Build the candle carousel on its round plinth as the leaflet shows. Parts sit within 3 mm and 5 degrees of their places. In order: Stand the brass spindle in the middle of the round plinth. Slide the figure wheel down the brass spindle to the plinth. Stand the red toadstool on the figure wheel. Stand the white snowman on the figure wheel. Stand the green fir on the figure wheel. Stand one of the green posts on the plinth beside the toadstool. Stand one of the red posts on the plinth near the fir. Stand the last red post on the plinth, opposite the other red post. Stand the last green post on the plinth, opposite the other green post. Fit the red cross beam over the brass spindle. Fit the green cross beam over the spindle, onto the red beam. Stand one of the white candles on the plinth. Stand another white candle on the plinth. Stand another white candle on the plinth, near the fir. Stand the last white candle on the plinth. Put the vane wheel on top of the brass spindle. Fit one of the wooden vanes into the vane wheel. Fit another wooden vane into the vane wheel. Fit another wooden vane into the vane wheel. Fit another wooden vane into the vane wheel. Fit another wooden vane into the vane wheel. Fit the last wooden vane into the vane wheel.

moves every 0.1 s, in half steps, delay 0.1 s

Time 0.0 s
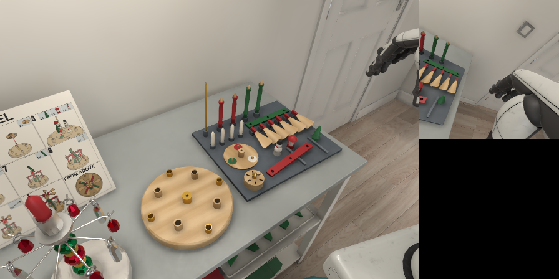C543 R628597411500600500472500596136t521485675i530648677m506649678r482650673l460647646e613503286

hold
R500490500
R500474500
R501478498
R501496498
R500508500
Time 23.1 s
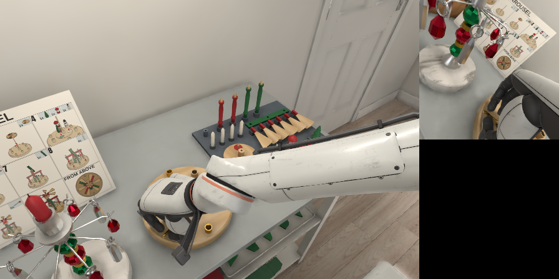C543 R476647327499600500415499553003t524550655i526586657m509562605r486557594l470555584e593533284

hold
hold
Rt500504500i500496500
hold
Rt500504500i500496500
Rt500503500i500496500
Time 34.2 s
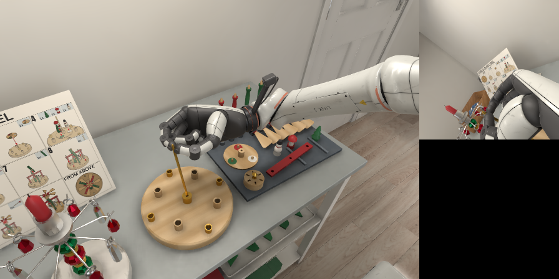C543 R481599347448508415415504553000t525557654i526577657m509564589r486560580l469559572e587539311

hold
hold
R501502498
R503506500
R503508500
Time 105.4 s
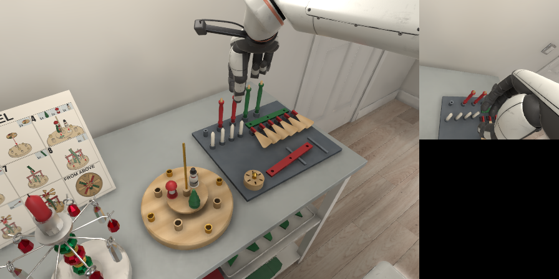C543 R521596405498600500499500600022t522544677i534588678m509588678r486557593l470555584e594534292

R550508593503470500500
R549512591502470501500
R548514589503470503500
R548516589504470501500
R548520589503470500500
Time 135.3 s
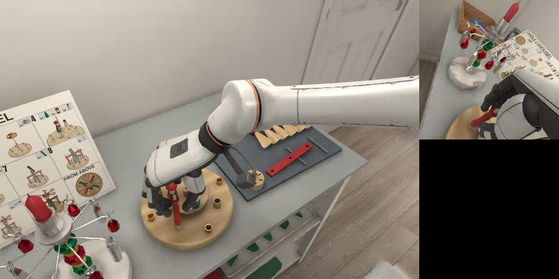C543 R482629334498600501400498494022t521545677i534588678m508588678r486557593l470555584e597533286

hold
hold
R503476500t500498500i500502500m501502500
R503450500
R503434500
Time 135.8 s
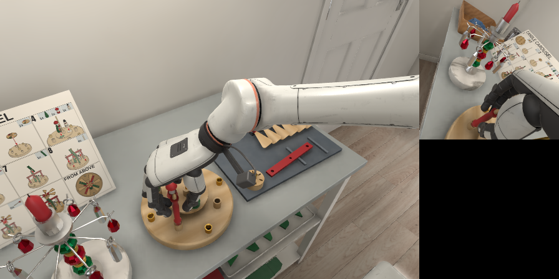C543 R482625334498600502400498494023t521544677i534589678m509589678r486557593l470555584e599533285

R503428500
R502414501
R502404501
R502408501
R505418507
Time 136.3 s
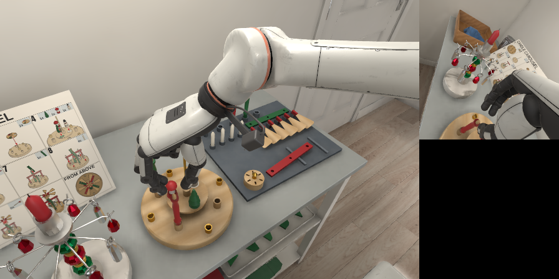C543 R482603335498600502400498495026t521543677i534590678m509590678r486557593l470555584e602532283

R514434533500504500500
R526452563498510499500
R533470585498512499500
R537482596498514499500
R539490597498514499500
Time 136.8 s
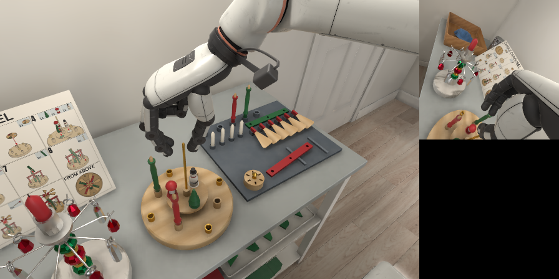C543 R488589349498600501400498502026t521543677i534590678m509590678r486557593l470555584e599533286

R540496599500514500500
R540500599501514498500
R542504600501514498500
R539508597501514498500
R540510599501516498500
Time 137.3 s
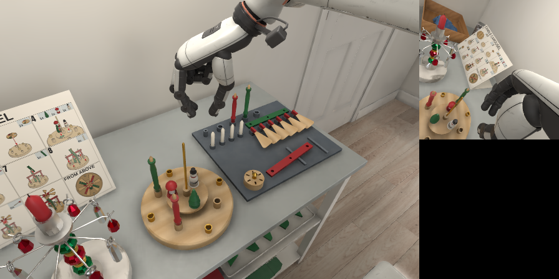C543 R498589377499600500401499515026t521543677i534590678m509590678r486557593l470555584e594534296

R539512597501514498500
R539516597503514500500
R539520597503514500500
R539520597503514500500
R539524597501514498500
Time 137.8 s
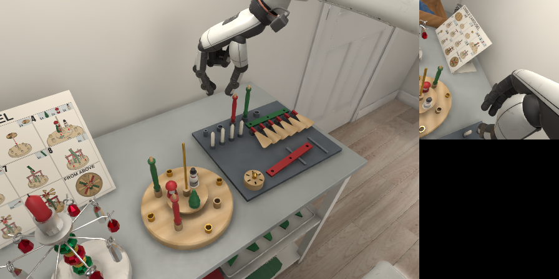C543 R509593404499600500404499528026t521543677i534590678m509590678r486557593l470555584e590539310

R537530590500514500500
R537536593502514501500
R535540589503514500500
R533550582503514500500
R528558570503512500500
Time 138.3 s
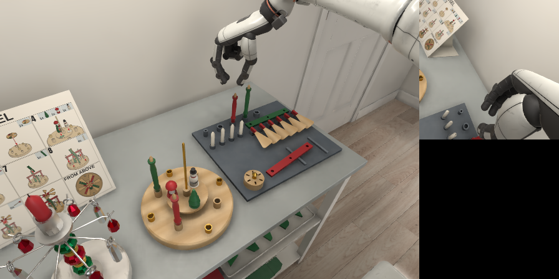C543 R519603430500600499409500541026t521543677i534590678m509590678r486557593l470555584e588547326

R518558547
R509548523503504500500
R502524504
R500504497
hold
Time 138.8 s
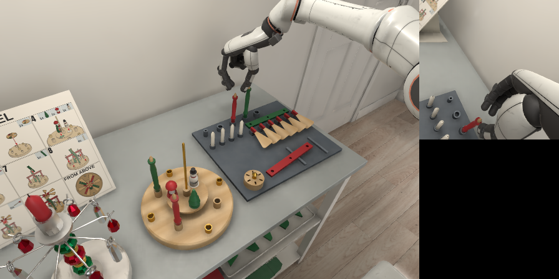C543 R522615439500600499411500545026t521543677i534590678m509590678r486557593l470555584e588550331

hold
hold
hold
R500498497
hold
R500498497
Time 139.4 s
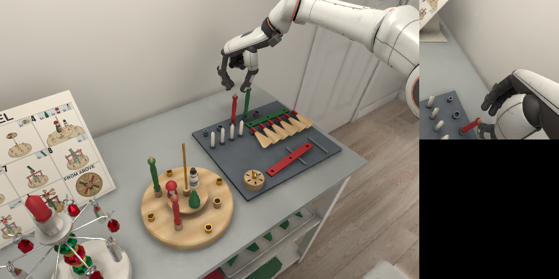C543 R522615439500600500411500545026t521543677i534590678m509590678r486557593l470555584e587550330

hold
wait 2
R501516498
R501534498
R501548498
R504552498
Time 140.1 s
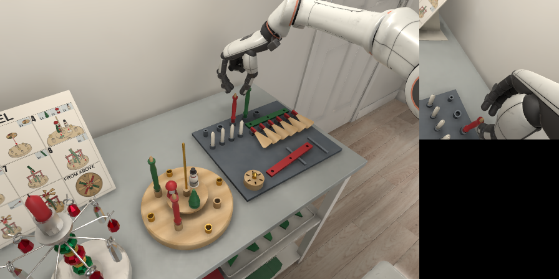C543 R522620439500600500411500545026t521543677i534590678m509590678r486557593l470555584e587550331

R503550497
R503542497
R501532498
R501522498
R501510498
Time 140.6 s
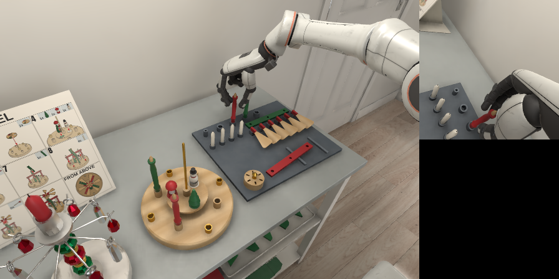C543 R522632439500600500411500545026t521543677i534590678m509590678r486557593l470555584e587551332

hold
R501498498
hold
Rt500504500i500497500m500496500
Rt500506500i500495500m500494500
Rt500506500i500495500m500494500
Rt500505500i500495500m500494499
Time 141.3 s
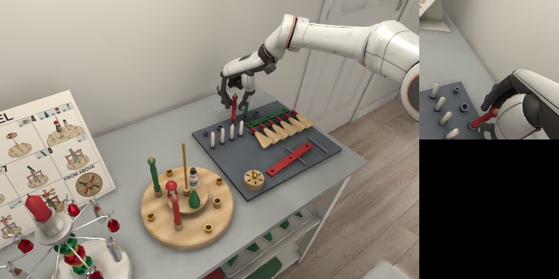C543 R522633439500600500411500545017t521547677i534586678m509585678r486557593l470555584e587551332

Rt500505500i500495500m500494500
Rt500505500i500495500m500494500
Rt500505500i500495500m500495500
Rt500502499i500499499m499498499
Rt501506498i499498499m499498498r500501499l500500499
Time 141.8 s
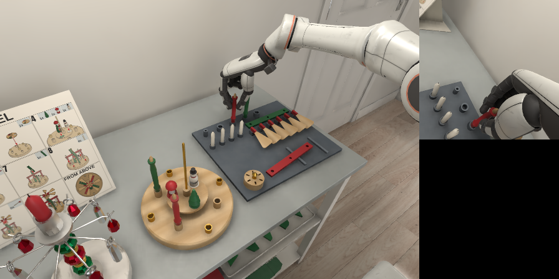C543 R522633439500600500411500545006t521552678i534581679m509578679r486557593l470555584e587551332

Rt501510496i499497498m499496497r500500496l500500496
Ri499496499l501501496
Ri499495499m500497499r500500496l501501496
Rt500507498i499494498r500500496l501501496
Rr500500496
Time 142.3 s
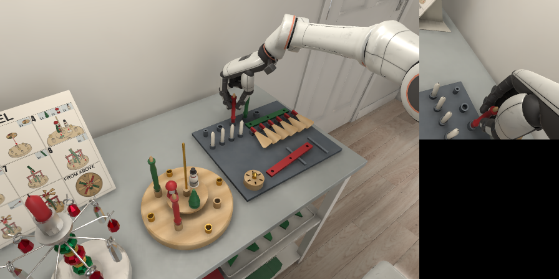C543 R522633439500600500411500545004t522554676i534582678m508577677r486557589l470556580e587551332

Rr500501496l500501497
R501496498r500501496l500501497
R501482498
R500466497r499501496l500501497
R500450497
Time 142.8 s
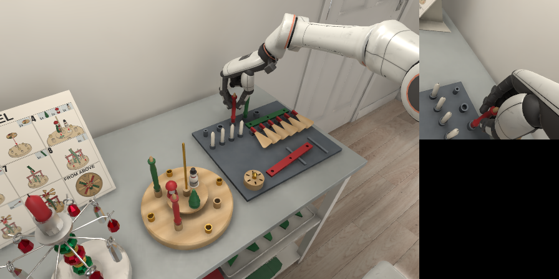C543 R522631439500600500411500545004t521554676i534581678m509577677r486558583l470558575e587550331

R500440497
R496430492r500502498l500501499
R491430480
R476440454
R462454430r499502499
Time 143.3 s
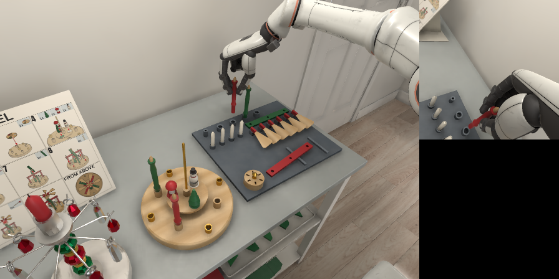C543 R520614436500600501411499545004t521554676i534581678m509577677r486560580l469559573e588547326

R452468411
R452480408
R450490407
R451496409
R451502409
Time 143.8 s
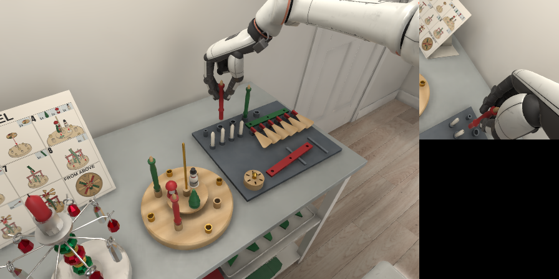C543 R507608412500600501411500546004t521554676i534581678m509577677r485561579l469560572e589538309

R450506407
R452512408
R452520411
R454530415
R459538424
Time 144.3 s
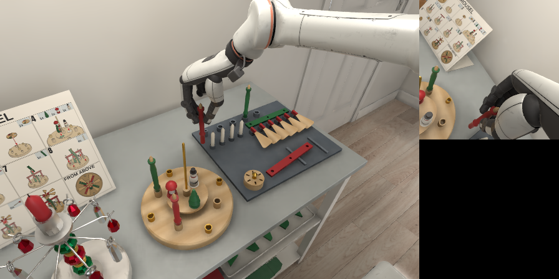C543 R493612387500600501411500546004t521554676i534581678m509577677r485561579l469560572e591535297

R472542446
R486538470i498494498m500499500
R496522489
hold
hold
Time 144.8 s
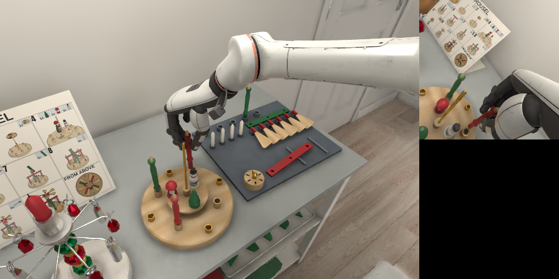C543 R487621377500600500411500545004t521554676i534581678m509577678r485561579l469560572e590535295

hold
R503498500
hold
R504498501
hold
hold
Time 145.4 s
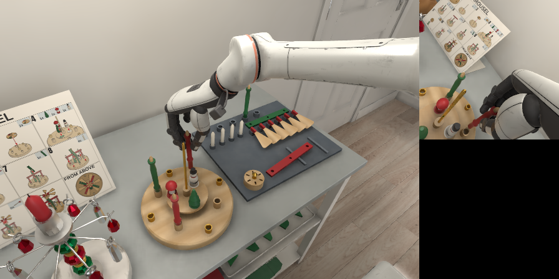C543 R487621377500600500411500545004t521554676i534581678m509577678r485561579l469560572e590535295

hold
R504498498
R507500495502500501500
R511500493503500503500
R512500492502500504500
R511500493
R511500493502500501500
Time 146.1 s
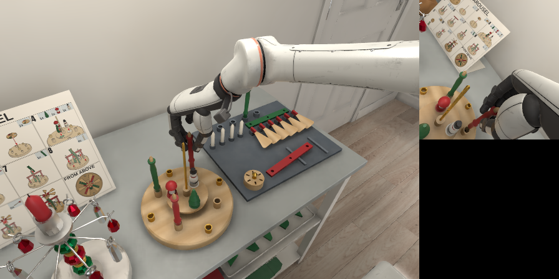C543 R489622376498600501411498545004t521554676i534581678m509577678r485561579l469560572e592534293

R511502493502500501500
R509502492
R507502495502498501500
R505504497
R504506498
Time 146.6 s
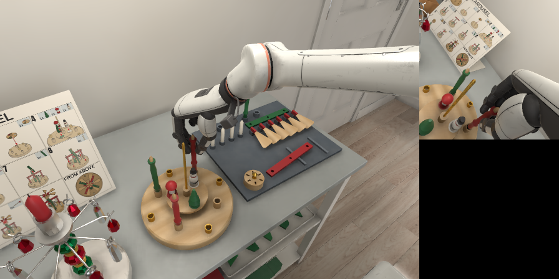C543 R491623375497600503411496545004t521554676i534581678m509577678r485561579l469560572e594533291

R503506500
R501506498
R501504498
R503506500
R503508500
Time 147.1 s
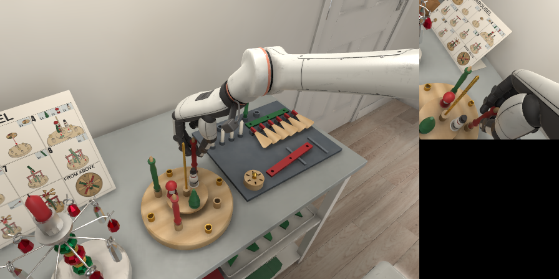C543 R491625374497600503411496545004t521554676i534581678m509577678r485561579l469560572e594534291

R503508500
R501508498
R501508498
R503508500
R503506500
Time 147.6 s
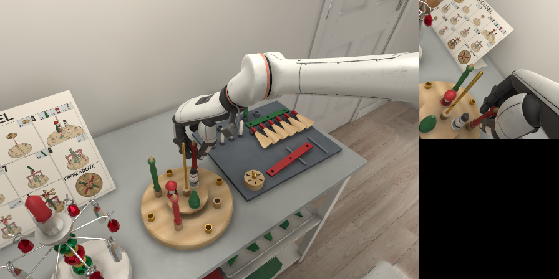C543 R491627374497600503411496544004t521554676i534581678m509577678r485561579l469560572e594534292

R503508500
R501506498
hold
hold
hold
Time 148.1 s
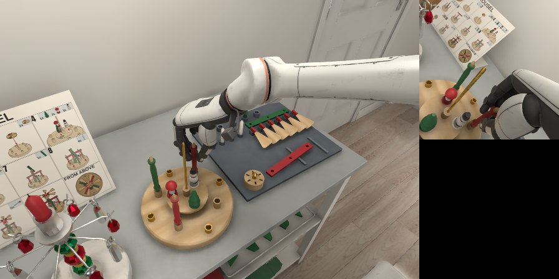C543 R491629374497600503411496545004t521554676i534581678m509577678r485561579l469560572e593534292

Rt500504499i499497499m500499500
Rt500501500i500499500m500499500
Rt500499500i500501500m500501500
Rt500498500i500502500m500502500
Rt500498500i500502500m500503500
Rt500497500i500503500m500504500
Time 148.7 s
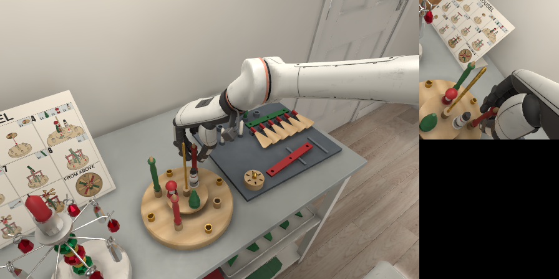C543 R491629374497600503411496545008t521551676i534583678m508579678r485561579l469560572e593534292

Rt500494500i500506500m500510500r500498505l501497503
Ri500505500m500508500l500498504
Rt501496500i500502500r500497510l501497508
Rl500500505
Rr500500505l501499503
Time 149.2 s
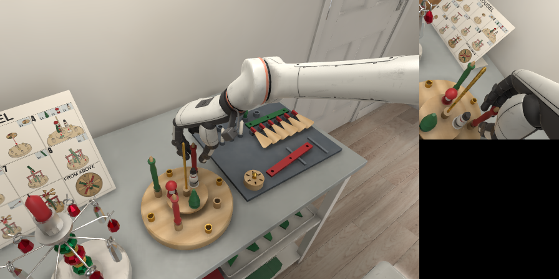C543 R491629374497600503411496545021t521545676i534588678m509588678r486558589l469556580e593534292

Rr500500503l501500502
Rr500500503l501500502
Rr500500503l501500502
Rr500500502l500500502
Rl500500502
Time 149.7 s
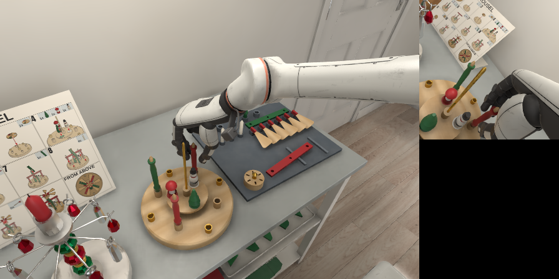C543 R491629374497600503411496545021t521545676i534588678m509588678r486558593l469556583e593534292

Rr500499501l501499502
hold
hold
R503476500t500497500i500502500m500502500
R503452500
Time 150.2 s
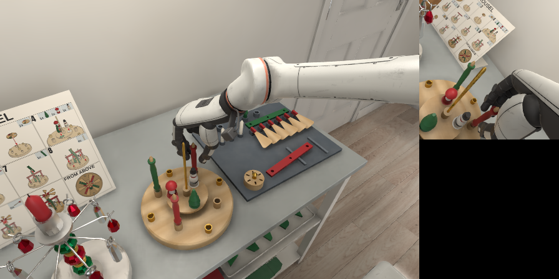C543 R491627374497600503411496545022t521545676i534588678m509588678r486557594l470555585e594534292

R503436500t500498500
R503430500
R506428508
R515430520500502500500
R528440544498504499500
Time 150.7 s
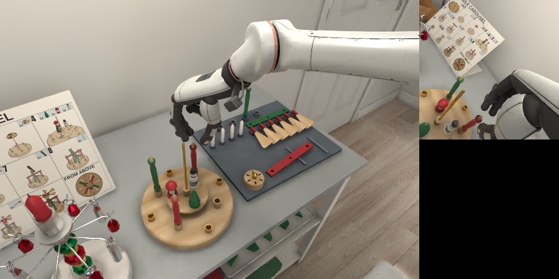C543 R492611376496600503411495545026t521543676i534590678m509590678r486557594l470555585e596533289

R542452569498504499500
R552466585498506499500
R555478587498506499500
R556486589498506499500
R555490590501508498500
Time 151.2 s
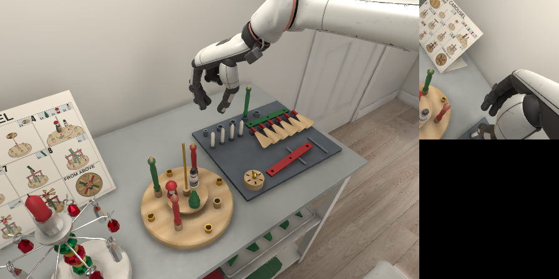C543 R505600398497600501413497550026t521543676i534590678m509590678r486557594l470555585e593535298

R554496589501508498500
R555500590500506497500
R555504587498506499500
R556506589500508500500
R553510586501508498500
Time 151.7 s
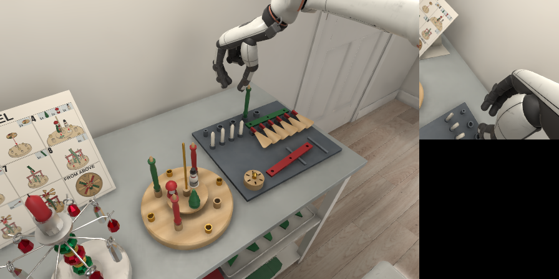C543 R520601423498600500417499555026t521543676i534590678m509590678r486557594l470555585e591540313

R553516586501506498500
R552526582501506498500
R550534578501506498500
R535536555
R520534529
